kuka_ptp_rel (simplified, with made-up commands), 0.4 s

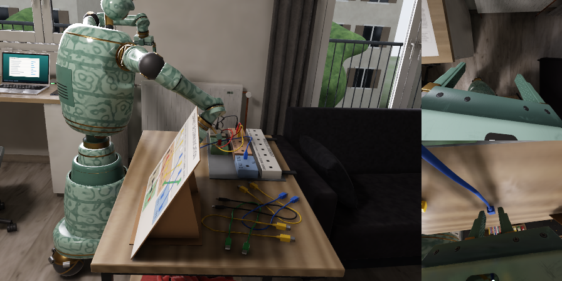R joints 83 116 -107 100 135 -111 45, 89 -575 24, -51 29 -81, -48 -88 -1, 28. L joints 138 59 -116 109 -120 107 -134, 503 344 237, 20 15 -97, 57 -82 -1, 110. Torso joints 269. Base. Camera -733 -1625 582, 63 68 -36, 75 -66 6

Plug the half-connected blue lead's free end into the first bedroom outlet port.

R: PTP_REL {A1 0.23, A2 -0.47, A3 -0.93, A4 -0.34, A5 -0.61, A6 1.05, A7 -0.51}
